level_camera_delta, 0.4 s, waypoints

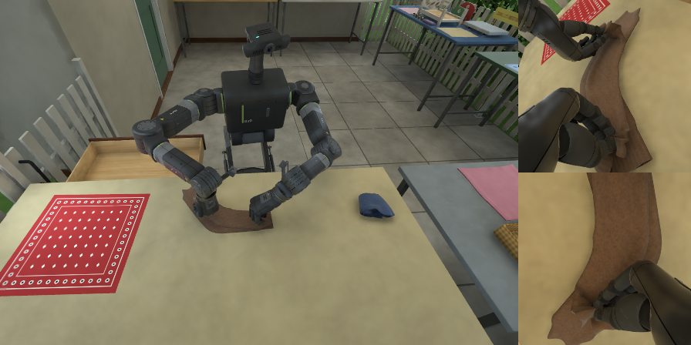R -196 731 552, -53 58 62, 38 81 -44, 0, tips 14 43 125, 22 55 127, 4 53 126, -13 51 122, -29 54 110. L 20 749 499, 0 100 0, 99 0 11, 0, tips 15 -40 124, 21 -54 126, 4 -53 126, -13 -51 123, -28 -53 110. Base. Camera 902, 1 72 69, 100 -2 0

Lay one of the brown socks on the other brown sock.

R500500500500500500541t501476498i499521499m500521499r500522499l501522499 L500500500500500500540t500521500i500480499m500479499r501477500l500478499 B500500500
